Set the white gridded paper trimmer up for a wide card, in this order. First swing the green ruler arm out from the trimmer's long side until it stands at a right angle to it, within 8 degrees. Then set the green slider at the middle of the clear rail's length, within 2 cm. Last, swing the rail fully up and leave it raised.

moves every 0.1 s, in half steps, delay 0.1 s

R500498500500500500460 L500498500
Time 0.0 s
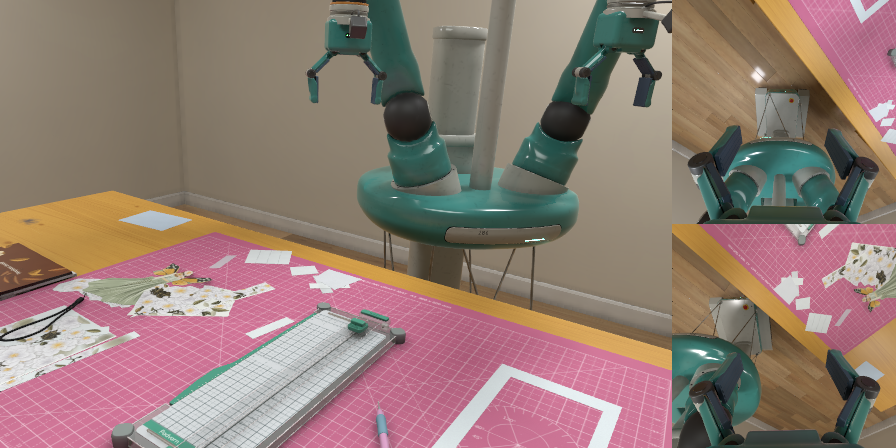C517 R503518477500600500402500482096e513449548 L605513454500600500402500482096e638457518

R495506488497504500460
R485520468494508500460
R477536445493514502460
R469548427489518504460
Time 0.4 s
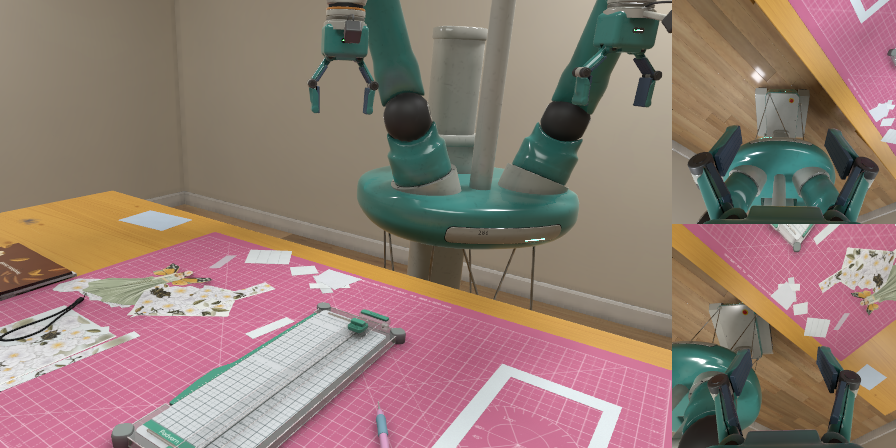C517 R500522470500600497401499488064e512450541 L605513454500600500402500482096e638457518

R465552416486520504460
R464554414486522504460
R464554414486522504465
R464554414486520504500
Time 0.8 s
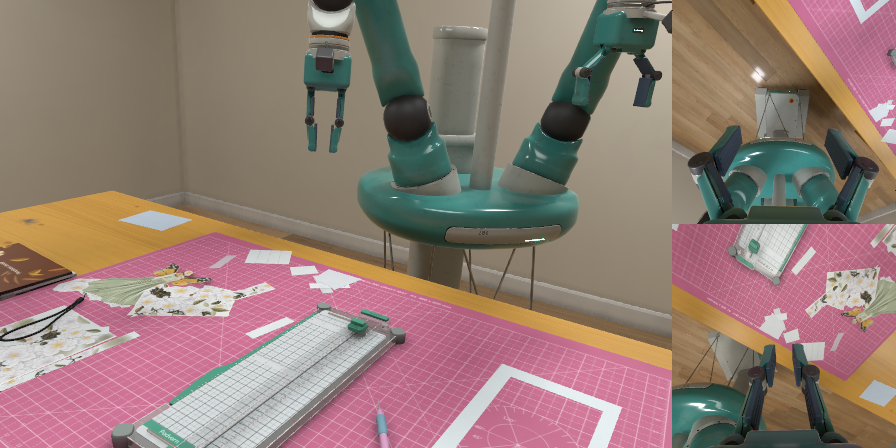C517 R493533454497599489400497502013e509452529 L605513454500600500402500482096e638457518

R462554413486520504500
R464554414486522504500
R462554416486522504500
R462554416486522504500
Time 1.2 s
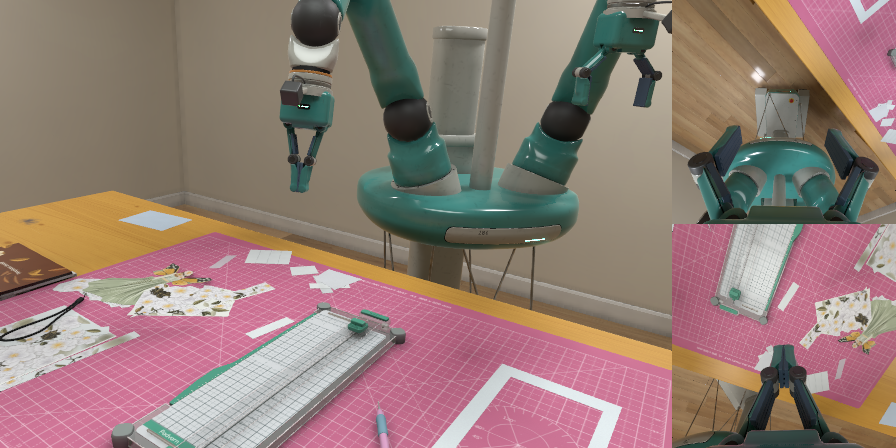C517 R485546435492598481402496518000e505459513 L605513454500600500402500483096e638457518

R464554414485522502500
R462554413483522504500
R462554413485522505500
R464552414486520504500
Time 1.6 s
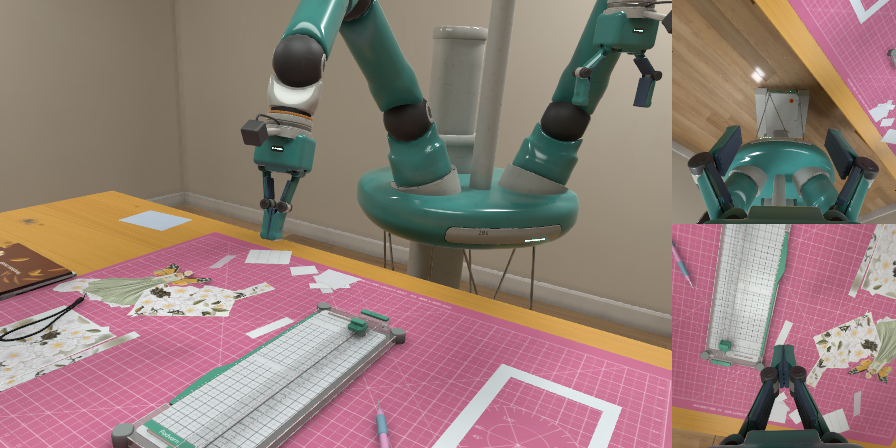C517 R477558416486595473406496535000e501471498 L605513454500600500402500483096e638457518

R464552414486520504500
R464554414486522504500
R467548423486520504500
R472540435489516504500
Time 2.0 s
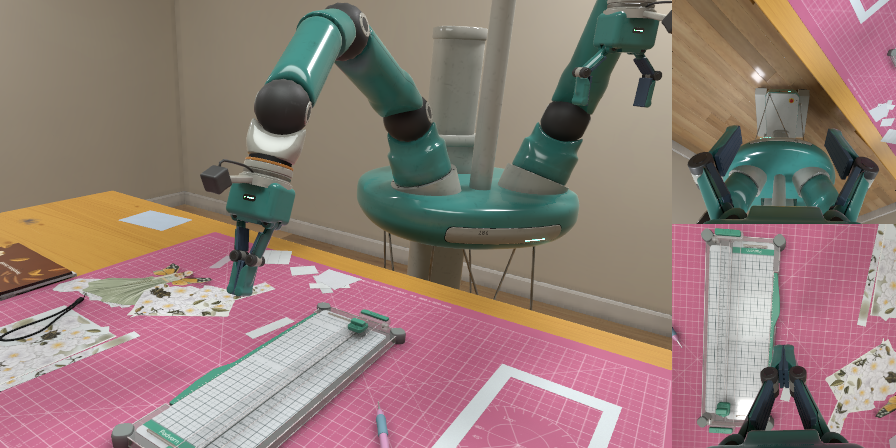C517 R469572396479592467414499550000e500493480 L605513454500600500402500482096e638457518

R476528452492512503500
R484518467493510502500
R490508481
R497500492496502502500
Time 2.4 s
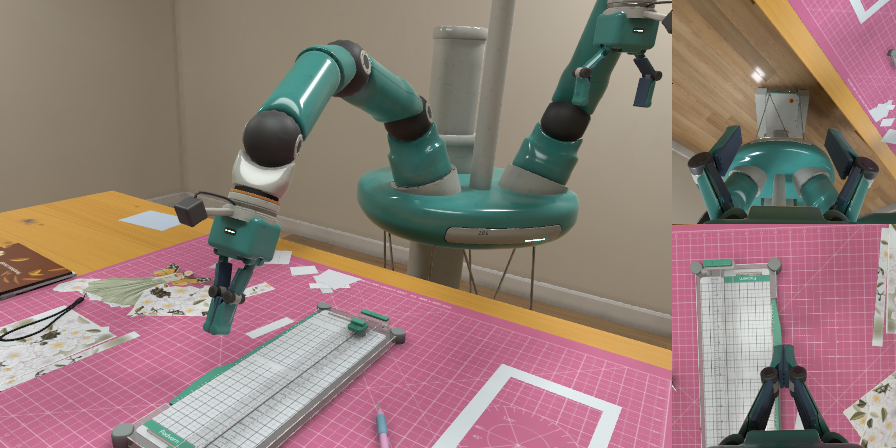C517 R465577388476590465417500556000e501503475 L605513454500600500402500482096e638457518

hold
hold
hold
hold
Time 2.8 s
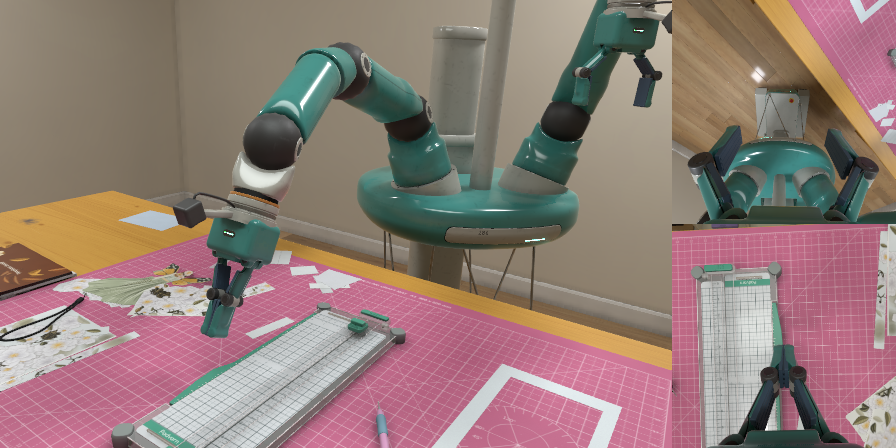C517 R465577387475590463418500557000e501504474 L605513454500600500402500482096e638457518

hold
R500496503
hold
R499496501
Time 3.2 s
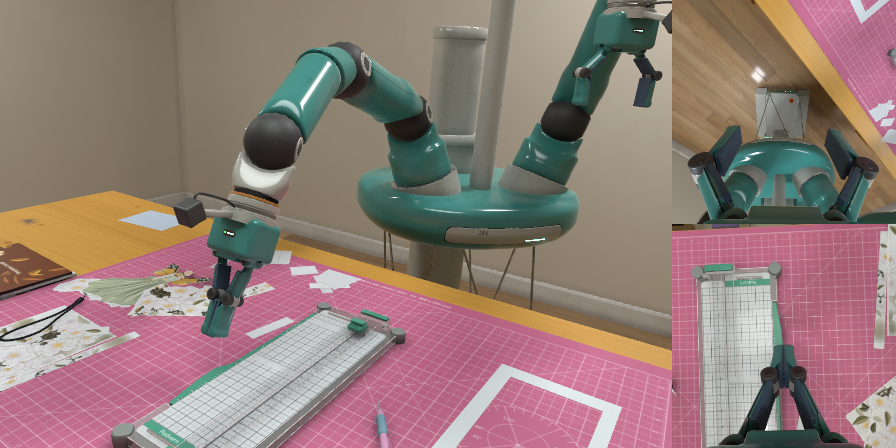C517 R465577388475590463418500557000e501504475 L605513454500600500402500482096e638457518

hold
hold
R494526489
R487552478499500501500
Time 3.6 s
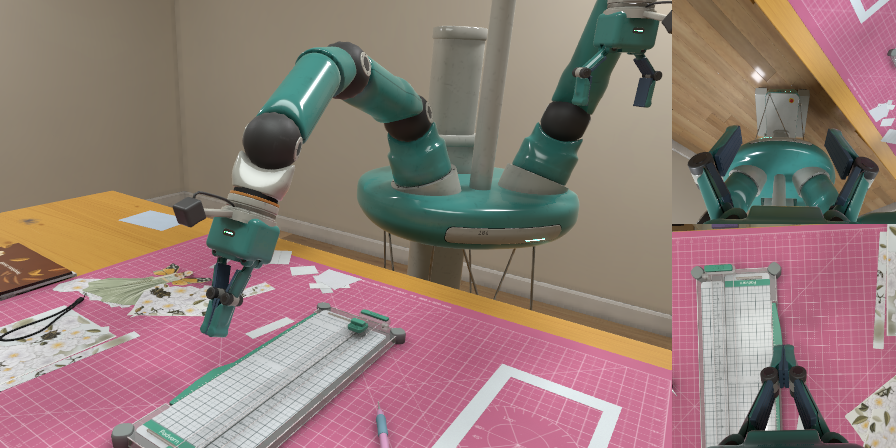C517 R464579387475590463418500557000e501507473 L606513454500600500402500482096e638457518

R489552482
R494528492
R496508502
R491500508499500501500
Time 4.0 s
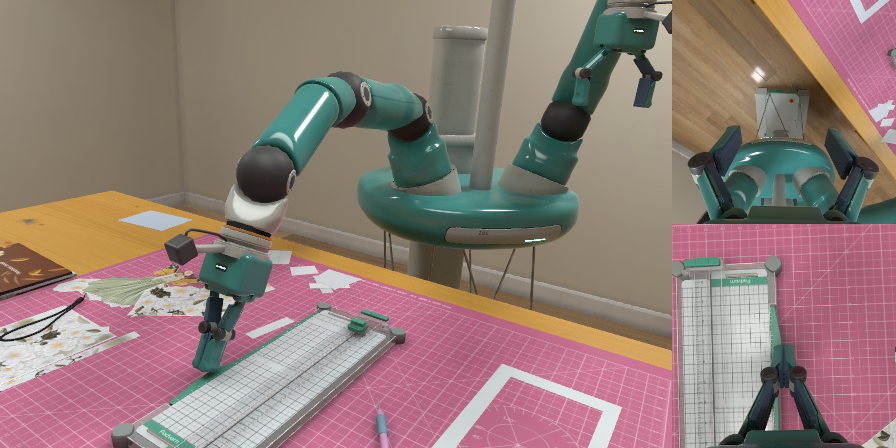C517 R463586384475589463418500557000e501516471 L606513454500600500402500482096e638457518

R478500518
R466500529
R463498536
R465492536
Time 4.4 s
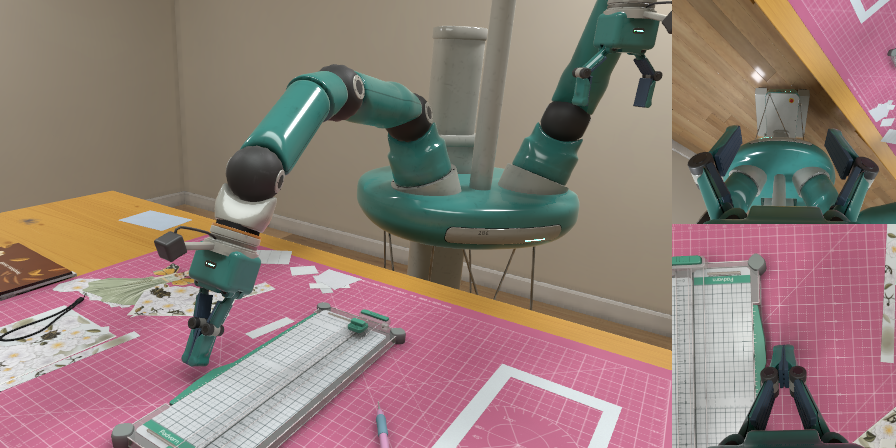C517 R457587389474589463418500557000e497511474 L605513454500600500402500482096e638457518

R477484525
R498480509
R532486485
R559496469
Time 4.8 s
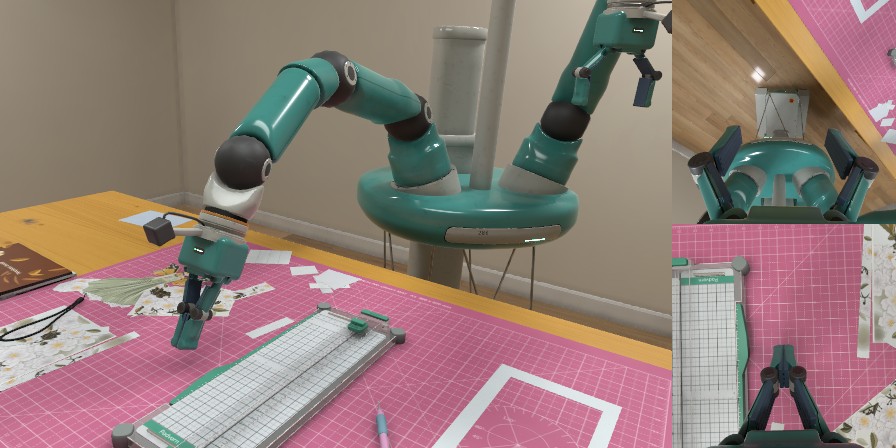C517 R457584391474589462418500557000e496507476 L605513454500600500402500482096e638457518

R551508484
R525518508
R493512532
R472504547501500499500
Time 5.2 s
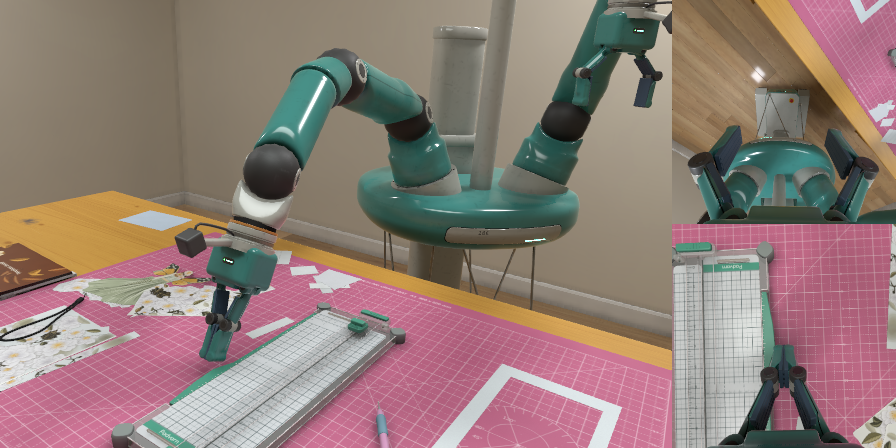C517 R463587392474589463418500557000e498505476 L605513454500600500402500483096e638457518

R459498568503500497500
R456498589505500494500
R467496604508500494500
R480496610511500494500
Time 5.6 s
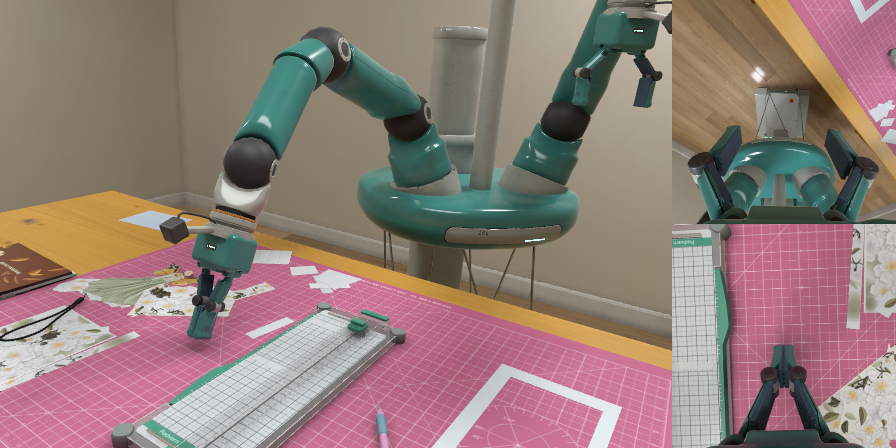C517 R454587410477591466418500557000e491495485 L605513454500600500402500482096e638457518

R497498609511500494500
R511500606511500491500
R523498595514500491500
R530498580512500492500
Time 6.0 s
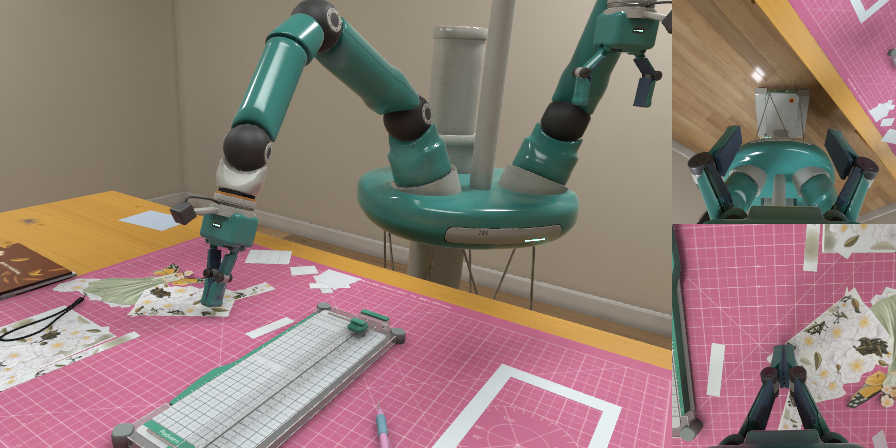C517 R456587432482595474418500557000e488483496 L605513454500600500402500482096e638457518

R529500558511500494500
R519500536507500495500
R510498516
hold
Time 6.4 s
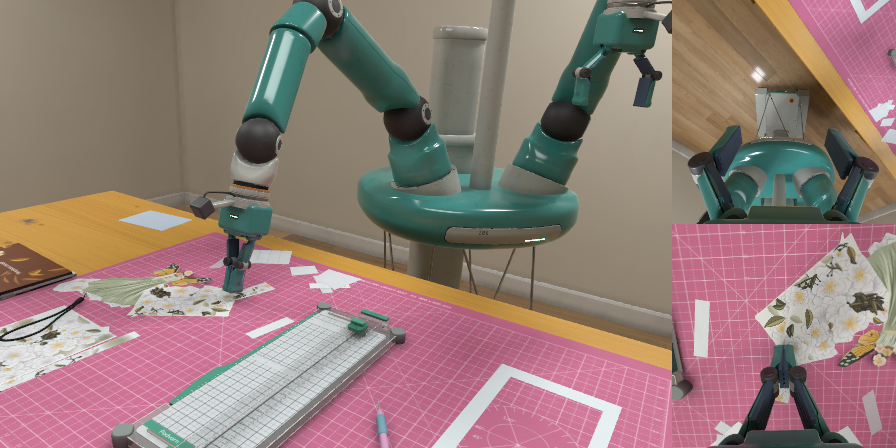C517 R460588441485596478418500557000e489479500 L605513454500600500402500483096e638457518

hold
hold
R503494473499500501500
R505488446495500503500
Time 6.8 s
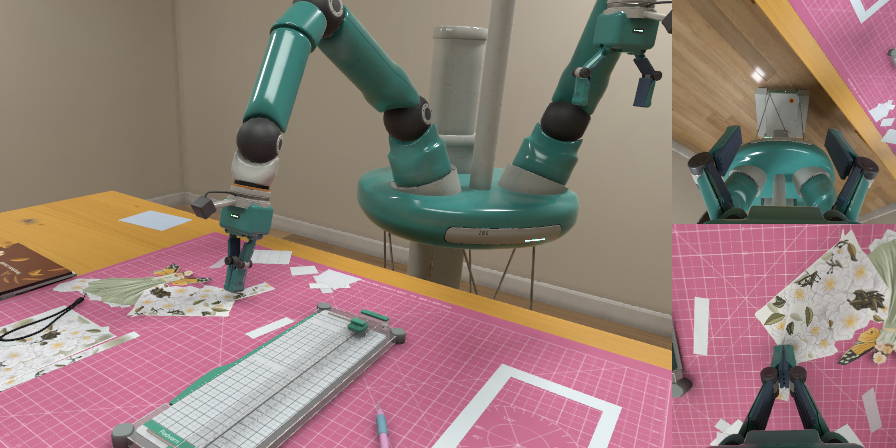C517 R461587439485596478418500557000e489480499 L605513454500600500402500482096e638457518

R508484419493500505500
R506480399492500506500
R509478390491500508500
R509478390488500508500
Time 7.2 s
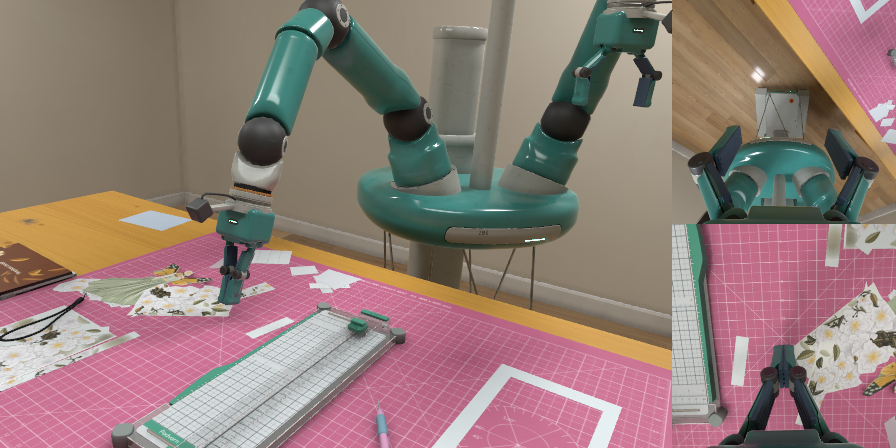C517 R462584418481594472418500557000e493486490 L605513454500600500402500482096e638457518

R509478390488500508500
R508478395489500506500
R507480407490500505500
R505484425492500506500
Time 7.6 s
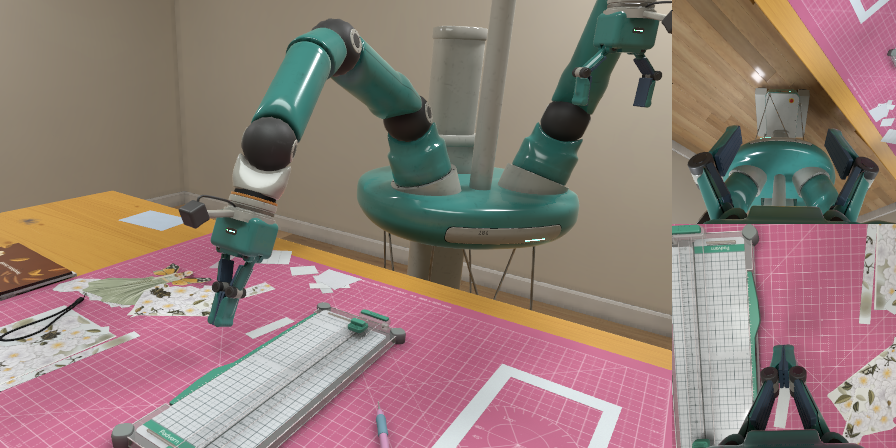C517 R464580396477591466418500557000e498498479 L605513454500600500402500483096e638457518

R504486445493500505500
R502490464495498503500
R500492482
hold
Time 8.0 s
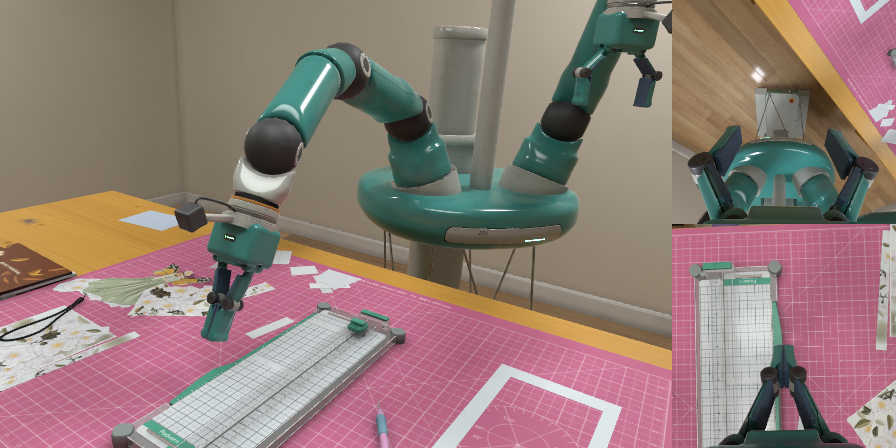C517 R465578387475589463417500556000e501504475 L605513454500600500402500482096e638457518

R499498501
hold
hold
hold
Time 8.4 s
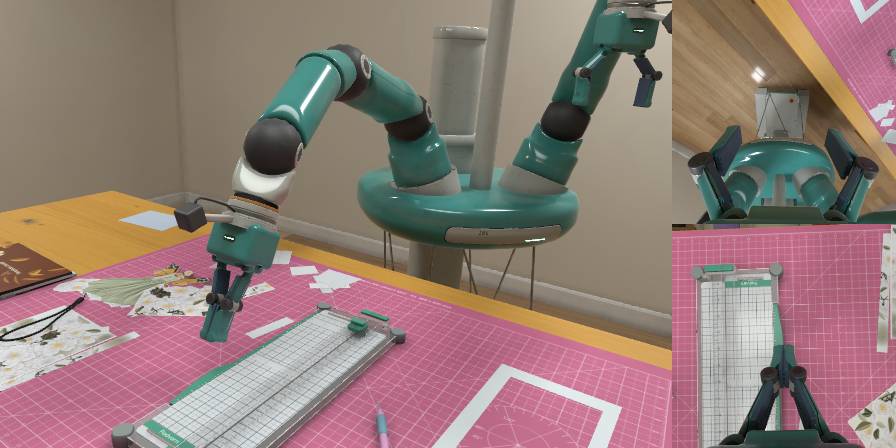C517 R465578387475589462417500556000e501505474 L605513454500600500402500482096e638457518

R494520492500502500500
R489542485
R491546486
R494530492
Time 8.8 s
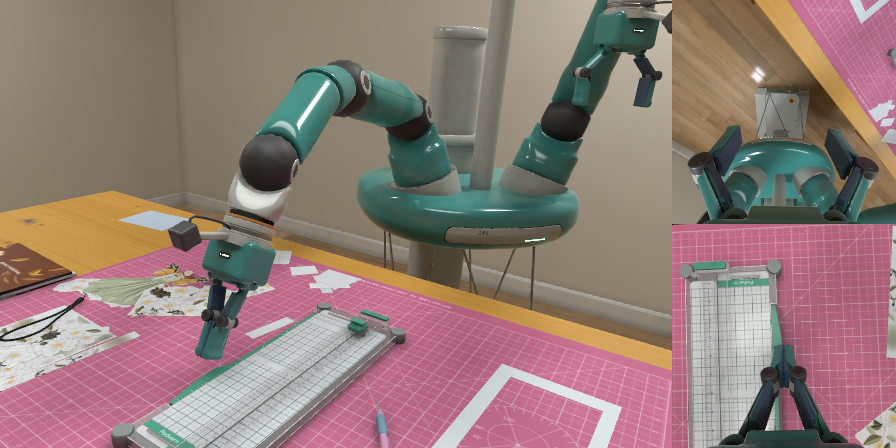C517 R463585384475589463418500557000e501514471 L605513453500600500402500482096e638457518

R499512499
hold
hold
R499508501
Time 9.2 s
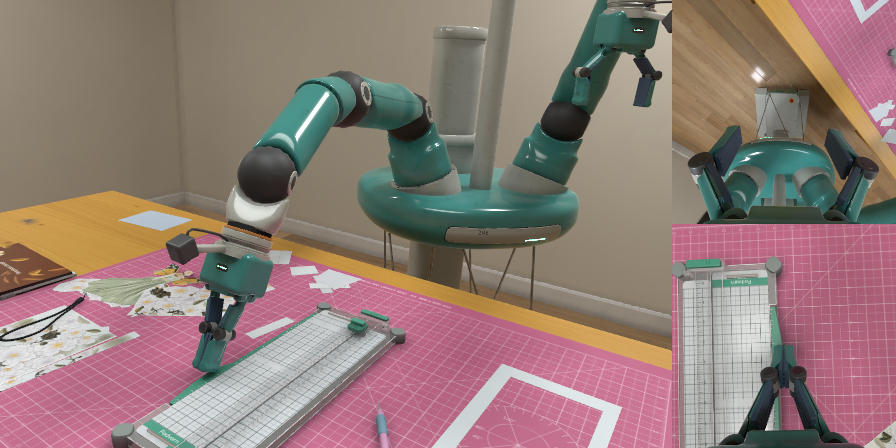C517 R463586384474589462418500557000e501515471 L605513454500600500402500483096e638457518

R497508503
R495508506
R488508511
R477506520
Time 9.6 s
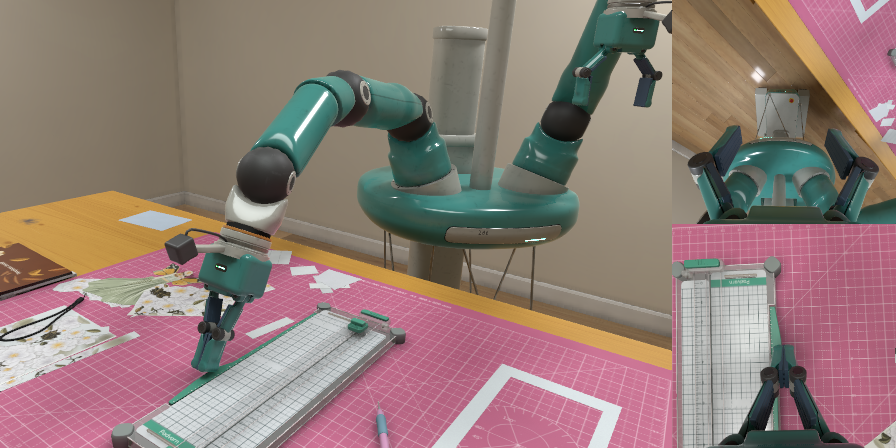C517 R462587385474589462418500557000e501515472 L606513454500600500402500482096e638457518

R468506530
R464504538
R467500537
R479492527
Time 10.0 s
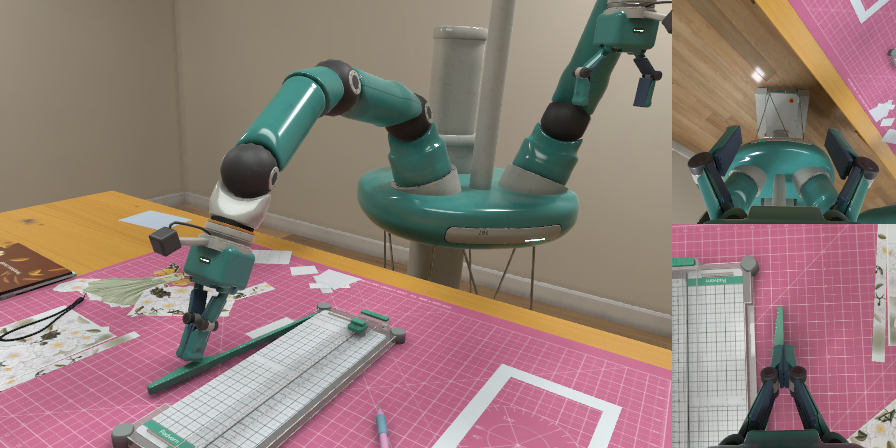C517 R455586391474589462418500557000e496510476 L605513454500600500402500482096e638457518

R491484513
hold
R499492501
hold
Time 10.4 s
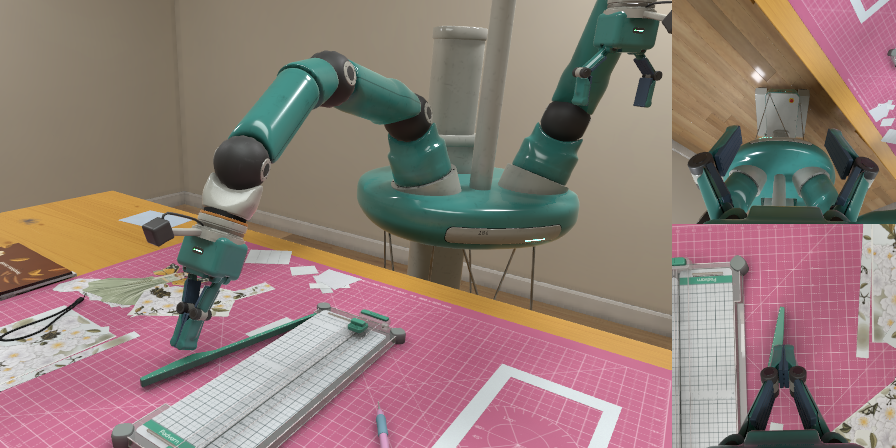C517 R454585393474589462418500557000e495508477 L606513454500600500402500482096e638457518

hold
R534496482
R563498468
R556510482
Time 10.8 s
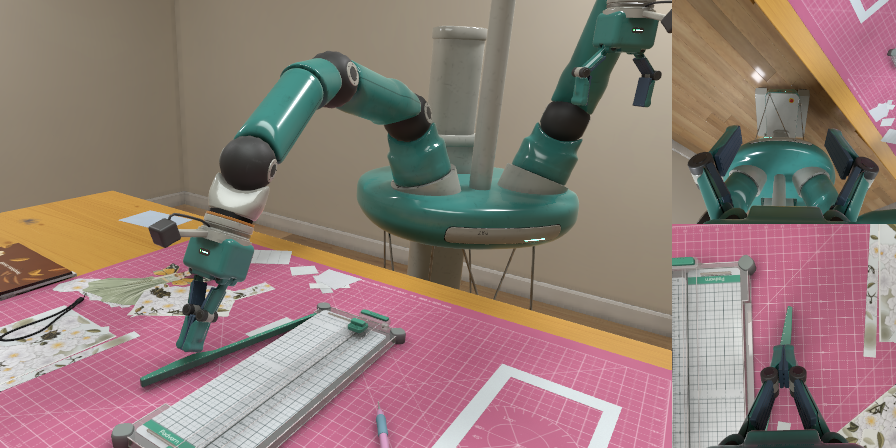C517 R460585389474589462418500557000e498508475 L605513454500600500402500483096e638457518

R525520508
R493512532
R470502549501500499500
R459498571503500497500
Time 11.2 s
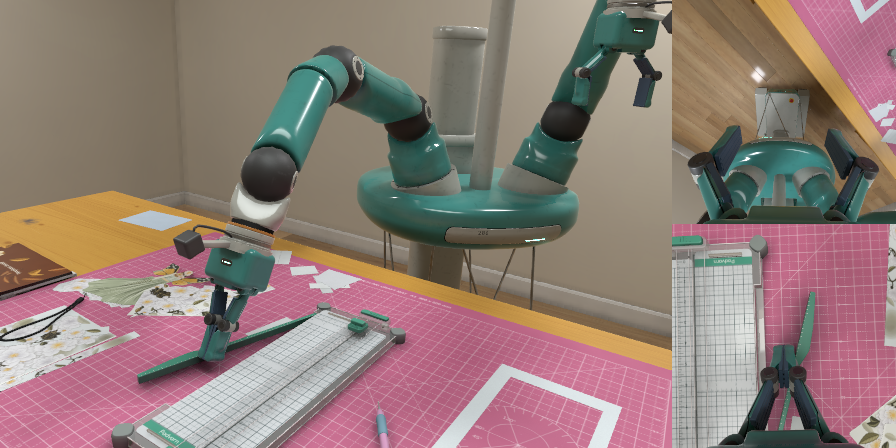C517 R461588394474589463418500557000e497504477 L605513454500600500402500483096e638457518

R456498589507500495500
R467498604508500494500
R481498609509500492500
R497498609512500492500
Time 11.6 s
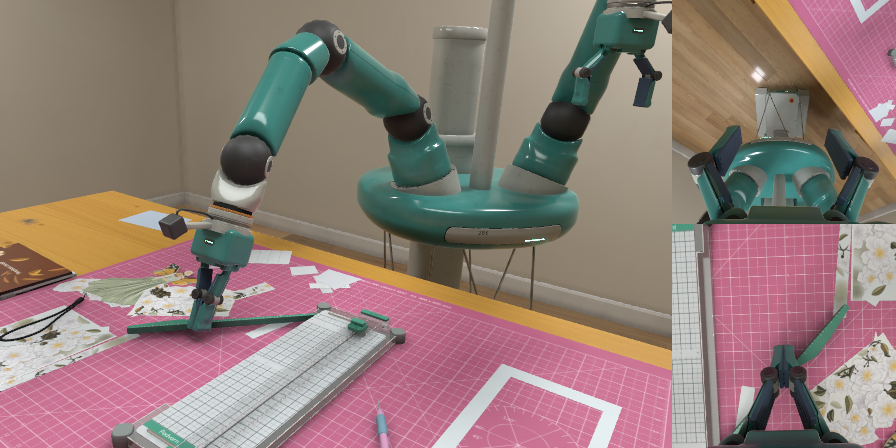C517 R454588416478592468418500557000e489492488 L605513454500600500402500482096e638457518

R509498607512500492500
R524498596512500492500
R532498582512500492500
R528500556511500494500
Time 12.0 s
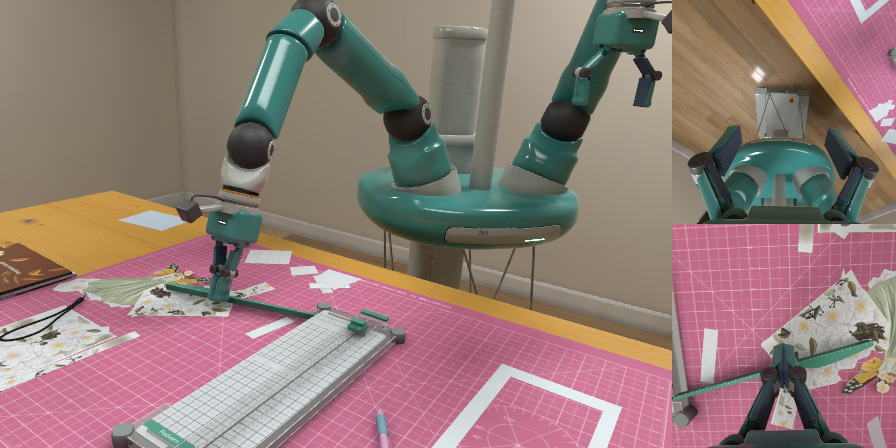C517 R458588437483595475418500557000e488482498 L605513454500600500402500482096e638457518

R521500534507500495500
R510500516
R503498505
hold
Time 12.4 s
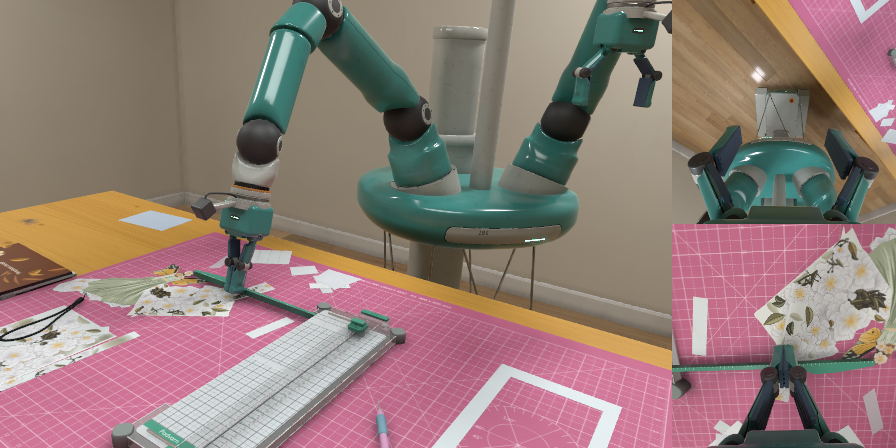C517 R460588442485596478418500557000e489480500 L605513454500600500402500482096e638457518

hold
R504476493
R512454484
R536448471
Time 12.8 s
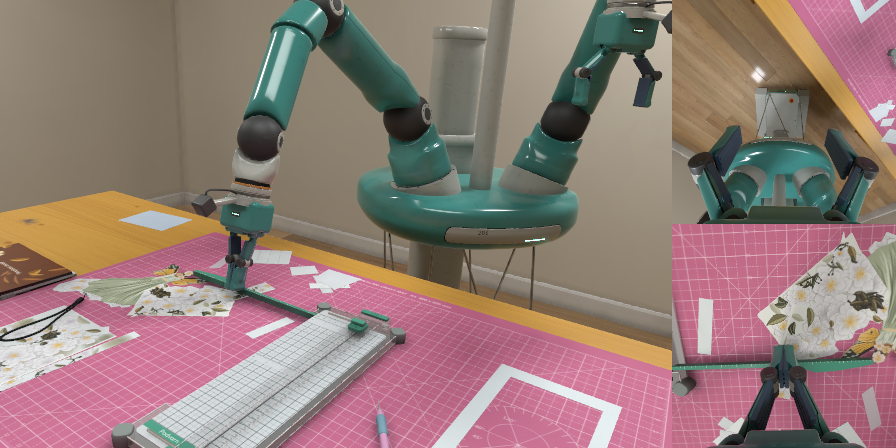C517 R462584440485596478418500557000e490477500 L605513454500600500402500483096e638457518

R561454458499500501500
R581472451497500503500
R589488451495500503500
R592496453495500503500
